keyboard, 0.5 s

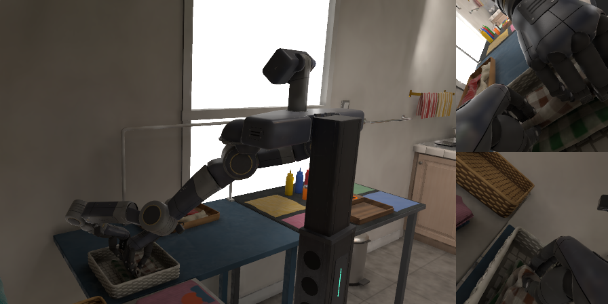R -281 659 1107, -15 98 -11, -78 -19 -59, 0, tips 16 43 123, 21 59 126, 4 58 125, -13 54 122, -28 55 109. L -354 666 1201, 10 99 8, -79 12 -60, 0, tips 16 -44 122, 21 -59 125, 4 -60 124, -12 -55 122, -28 -57 109. Base. Camera 706, 1 22 98, 100 -4 0

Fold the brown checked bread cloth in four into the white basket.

R> a7 r3 s5 k1 j1 z22 thumb -1 -24 4 index 1 14 2 middle 0 10 1 ring 0 11 0 little 1 11 0 L> a7 r2 s5 k1 j2 z19 thumb -1 24 5 index 0 -13 3 middle 0 -9 2 ring 0 -10 0 little 0 -11 0
